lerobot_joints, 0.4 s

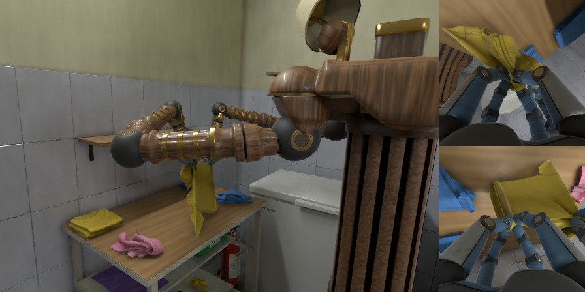R joints 48 84 -79 106 95 -90 13, 669 -154 274, -1 26 -97, 71 68 18, 2, tips 0 -9 179, 16 0 180, 1 12 179, -15 0 179. L joints 36 83 -77 103 -83 79 66, 668 -11 299, -1 -46 -89, 100 -1 -1, 5, tips 0 12 176, 14 -1 177, 1 -13 180, -14 -2 177. Torso joints 327. Base. Camera -143 898 592, 57 -80 -17, -81 -59 3
{"right_j1.pos": 47.7, "right_j2.pos": 83.6, "right_j3.pos": -78.8, "right_j4.pos": 105.8, "right_j5.pos": 95.0, "right_j6.pos": -89.8, "right_j7.pos": 12.9, "right_grip.pos": 1, "right_thumb_x.pos": 0.0, "right_thumb_y.pos": -9.5, "right_thumb_z.pos": 179.3, "right_index_x.pos": 15.7, "right_index_y.pos": -0.1, "right_index_z.pos": 179.9, "right_middle_x.pos": 0.9, "right_middle_y.pos": 11.9, "right_middle_z.pos": 178.6, "right_ring_x.pos": -14.6, "right_ring_y.pos": 0.3, "right_ring_z.pos": 178.6, "left_j1.pos": 35.7, "left_j2.pos": 82.6, "left_j3.pos": -77.1, "left_j4.pos": 103.3, "left_j5.pos": -83.3, "left_j6.pos": 79.4, "left_j7.pos": 66.1, "left_grip.pos": 2, "left_thumb_x.pos": 0.0, "left_thumb_y.pos": 11.6, "left_thumb_z.pos": 176.4, "left_index_x.pos": 13.9, "left_index_y.pos": -1.1, "left_index_z.pos": 177.5, "left_middle_x.pos": 0.8, "left_middle_y.pos": -12.8, "left_middle_z.pos": 180.0, "left_ring_x.pos": -14.1, "left_ring_y.pos": -2.1, "left_ring_z.pos": 177.5, "t1.pos": 327.4, "forward.pos": 0.0, "left.pos": 0.0, "turn_left.pos": 0.0}

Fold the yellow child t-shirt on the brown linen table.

{"right_j1.pos": 45.7, "right_j2.pos": 83.5, "right_j3.pos": -78.4, "right_j4.pos": 101.4, "right_j5.pos": 94.3, "right_j6.pos": -90.2, "right_j7.pos": 10.5, "right_grip.pos": 0, "right_thumb_x.pos": 0.0, "right_thumb_y.pos": 16.9, "right_thumb_z.pos": 160.7, "right_index_x.pos": -21.0, "right_index_y.pos": 0.2, "right_index_z.pos": 153.1, "right_middle_x.pos": -0.1, "right_middle_y.pos": -22.3, "right_middle_z.pos": 152.8, "right_ring_x.pos": 20.1, "right_ring_y.pos": -0.4, "right_ring_z.pos": 153.6, "left_j1.pos": 34.3, "left_j2.pos": 82.9, "left_j3.pos": -76.9, "left_j4.pos": 98.8, "left_j5.pos": -83.0, "left_j6.pos": 79.6, "left_j7.pos": 63.1, "left_grip.pos": 0, "left_thumb_x.pos": 0.0, "left_thumb_y.pos": -7.7, "left_thumb_z.pos": 162.9, "left_index_x.pos": -18.0, "left_index_y.pos": 0.5, "left_index_z.pos": 153.4, "left_middle_x.pos": 0.0, "left_middle_y.pos": 24.6, "left_middle_z.pos": 151.3, "left_ring_x.pos": 17.8, "left_ring_y.pos": -0.5, "left_ring_z.pos": 153.4, "t1.pos": 328.8, "forward.pos": -23.6, "left.pos": 0.0, "turn_left.pos": 0.0}
